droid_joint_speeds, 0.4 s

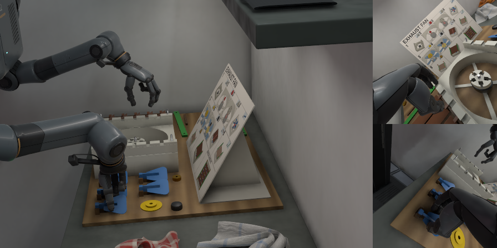R joints 0 53 -38 117 64 -61 -54, 361 -185 35, 0 -12 -99, 0 99 -12, 30, tips 17 24 123, 26 70 125, 6 70 124, -13 40 67. L joints -15 23 -9 129 19 -72 3, 454 250 161, 1 0 -100, -96 27 -1, 43, tips 17 -17 124, 26 -77 125, 6 -77 124, -13 -40 67. Torso joints 790. Base. Camera 496 -1497 741, 5 93 -36, 100 -8 -5

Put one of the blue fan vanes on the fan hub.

[0.00, 0.00, 0.00, 0.00, 0.00, 0.00, 0.00, 0.74, 0.000, 0.000, 0.000, -0.002, -0.015, 0.000, 0.000, -0.014, -0.001, 0.000, 0.000, 0.000, 0.00, 0.00, 0.00, 0.00, 0.00, 0.00, 0.00, 0.55, 0.000, 0.000, 0.000, 0.000, 0.000, 0.000, 0.000, 0.000, 0.000, 0.000, 0.000, 0.000, 0.000, 0.000, 0.000, 0.000]
